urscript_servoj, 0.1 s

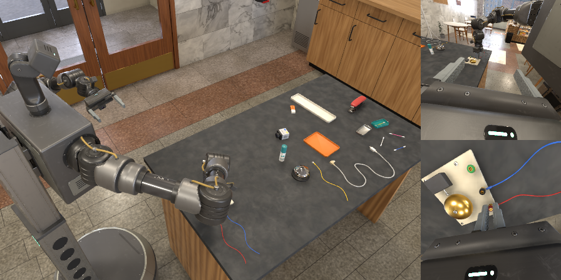R joints 81 70 -102 114 -72 -12 -24, 388 -457 31, 0 0 -100, -40 -92 0, 11. L joints 38 52 -38 144 -38 12 -109, 323 70 302, -7 -99 -13, -99 8 -9, 110. Torso joints 739. Base. Camera -187 -976 1187, 53 49 -70, 68 -74 0
servoj([1.4066, 1.2241, -1.7835, 1.9935, -1.2539, -0.2039, -0.4135]) # right
rq_move(230) # right
servoj([0.6590, 0.9022, -0.6578, 2.5076, -0.6628, 0.2028, -1.9016]) # left
rq_move(0) # left
set_torso([0.739])
set_base([0.000, 0.000, 0.0000])

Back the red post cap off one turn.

servoj([1.4073, 1.2218, -1.7846, 1.9900, -1.2618, -0.1960, -0.9627]) # right
rq_move(255) # right
servoj([0.6585, 0.9024, -0.6577, 2.5095, -0.6626, 0.2015, -1.9012]) # left
set_base([0.000, 0.000, -0.0001])
